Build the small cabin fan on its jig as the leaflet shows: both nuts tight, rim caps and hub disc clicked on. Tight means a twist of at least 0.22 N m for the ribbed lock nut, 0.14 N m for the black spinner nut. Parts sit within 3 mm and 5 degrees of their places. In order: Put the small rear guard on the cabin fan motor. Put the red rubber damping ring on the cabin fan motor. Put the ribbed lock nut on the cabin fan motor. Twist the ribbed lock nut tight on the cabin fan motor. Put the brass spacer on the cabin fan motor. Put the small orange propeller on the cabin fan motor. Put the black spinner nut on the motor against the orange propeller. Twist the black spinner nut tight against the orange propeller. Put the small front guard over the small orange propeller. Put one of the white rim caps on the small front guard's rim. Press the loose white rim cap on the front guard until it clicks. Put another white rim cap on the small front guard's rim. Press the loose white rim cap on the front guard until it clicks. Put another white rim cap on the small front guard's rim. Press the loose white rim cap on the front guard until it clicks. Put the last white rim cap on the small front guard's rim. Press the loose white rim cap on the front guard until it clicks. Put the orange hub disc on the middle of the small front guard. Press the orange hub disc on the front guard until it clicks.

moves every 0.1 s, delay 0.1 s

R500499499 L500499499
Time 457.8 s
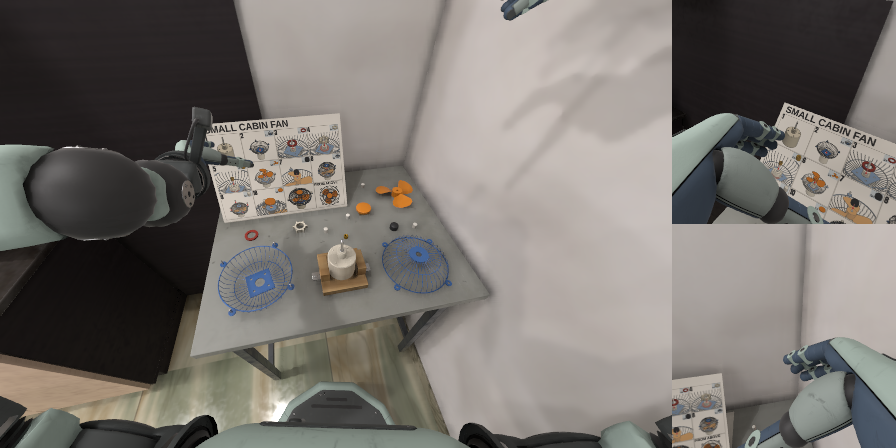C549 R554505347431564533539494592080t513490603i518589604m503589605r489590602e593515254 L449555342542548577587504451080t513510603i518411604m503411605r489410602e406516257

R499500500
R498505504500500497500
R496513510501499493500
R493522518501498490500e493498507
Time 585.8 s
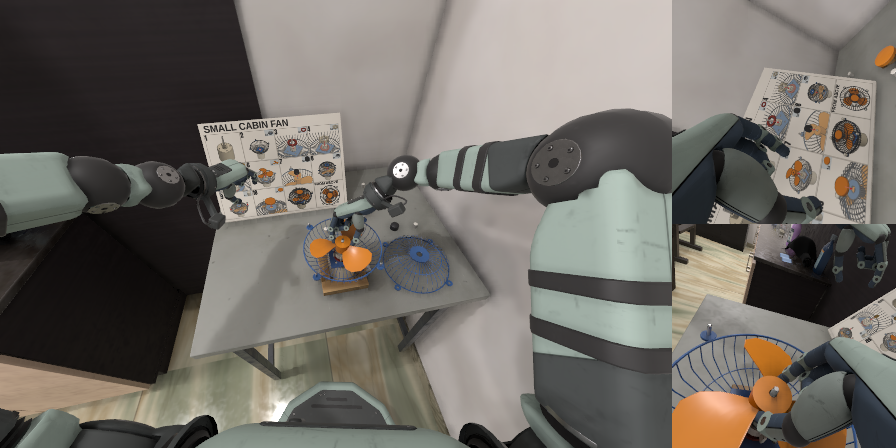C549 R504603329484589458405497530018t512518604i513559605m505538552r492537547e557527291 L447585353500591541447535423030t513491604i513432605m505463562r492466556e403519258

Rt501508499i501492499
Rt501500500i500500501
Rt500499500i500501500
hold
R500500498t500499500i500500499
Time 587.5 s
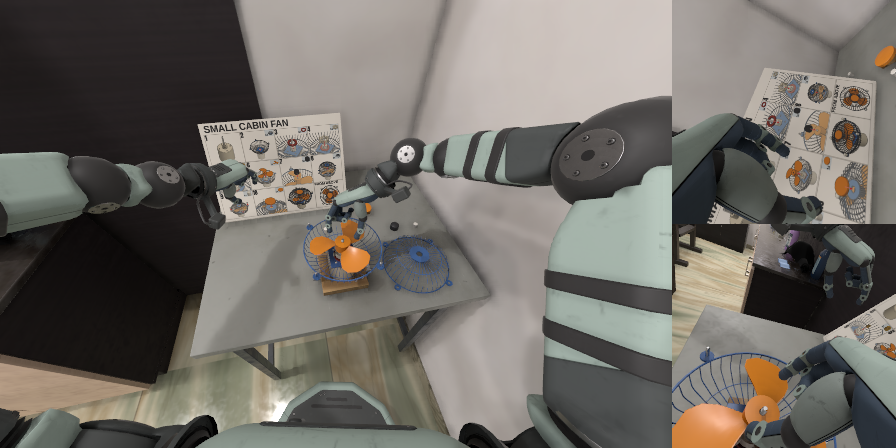C549 R504594329484589458405497530032t513508604i513570606m505536562r492534555e559524288 L447585353500591541447535423030t513491604i513431605m505463562r492466556e403519259

R498493495504500501500
R493482489510500502500
R488470481516501502500
R484462475521501503500
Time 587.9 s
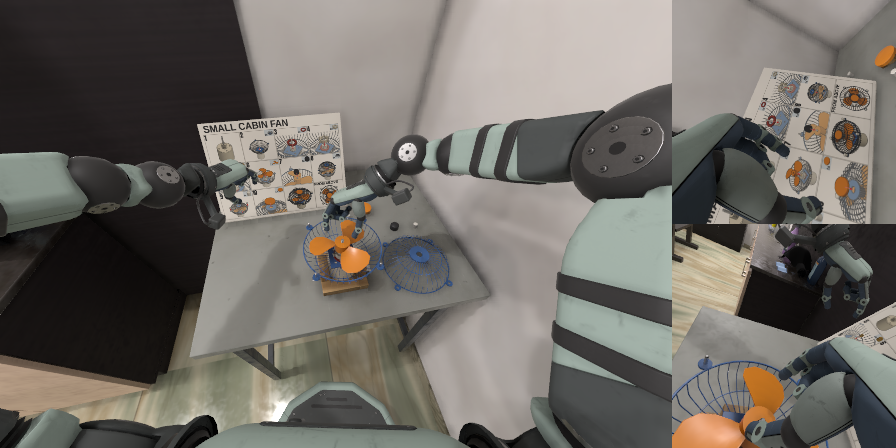C549 R501588325482594470405491529032t513508604i513570606m505537562r492534555e555516279 L447585353500591541447535423030t513491604i513431605m505463562r492466556e403519258

R482458473524501503500
R482457473525501503500
R484466479520501503500e512482454
R490477486513500502500e547495479
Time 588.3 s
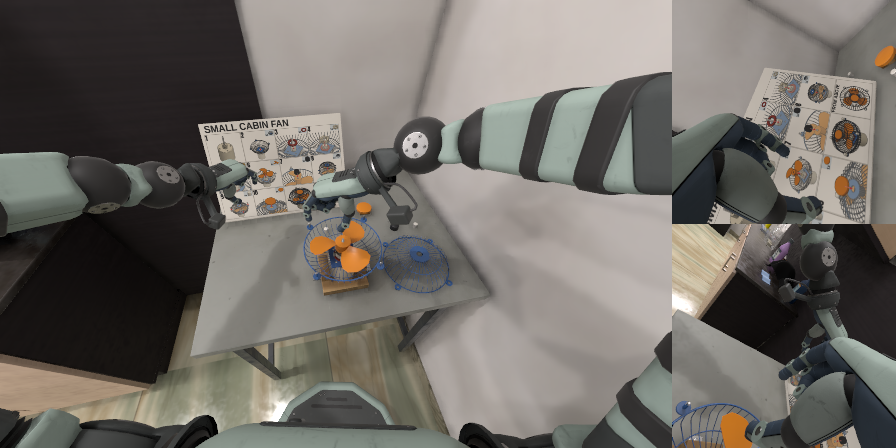C549 R494573318479598501406479526032t513508604i513570606m505537562r492534555e550504260 L447585353501591541447535423030t513491604i513431605m505463562r492466556e403519259

R496483491509500502500e549501492
R498485492508500502500e533503494
R495486491507500501500e525503496
R493486489507501501500e523504498
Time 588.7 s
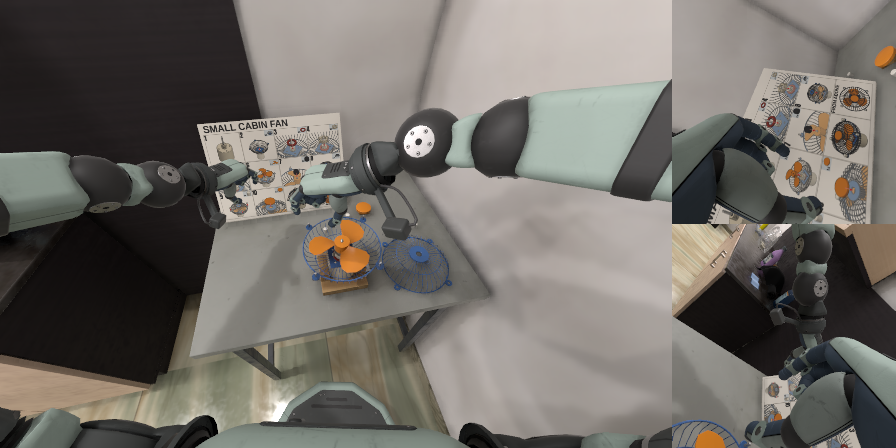C549 R491566314476596514406473523032t513508604i513570606m505537562r492534555e566503252 L446585353500591541447535422030t513491604i513431605m505463562r492466556e402519259

R491482487510501501500e523505497
R492479486512500502500e522506496
R495484490509500502500e514505497
Re505502500
